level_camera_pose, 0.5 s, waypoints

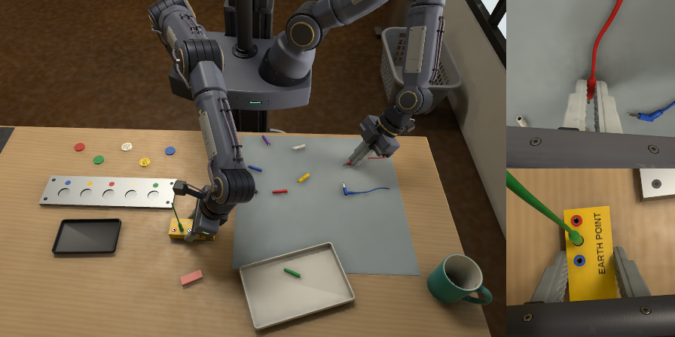R -153 803 406, -50 86 3, 6 0 100, 43. L 286 809 620, -47 87 -16, 32 0 -95, 7. Camera 825, 0 81 59, 100 0 0
R462701352450586503506500600043 L571702405453587484532500405007

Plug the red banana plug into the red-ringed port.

R462695357450586495491500600034 L567692404458590491542510410000
